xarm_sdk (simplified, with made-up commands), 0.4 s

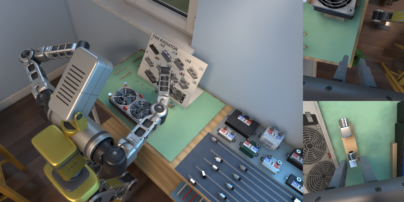R 588 -32 828, 0 0 -100, -100 2 0, 31. L 332 301 968, 0 0 -100, -100 4 0, 24. Base. Camera -138 -571 1938, 46 41 -79, 66 -75 0
right.set_servo_cartesian([587.6, -32.0, 828.2, 179.9, 0.1, -91.3])
right.set_gripper_position(238)
left.set_servo_cartesian([331.7, 301.3, 968.2, -180.0, -0.2, -92.4])
left.set_gripper_position(187)
base.move(0.0, 0.0, 0.0)

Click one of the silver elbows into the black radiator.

right.set_servo_cartesian([587.6, -32.0, 821.1, 180.0, 0.1, -91.4])
left.set_servo_cartesian([331.8, 301.3, 968.3, -180.0, -0.2, -92.4])
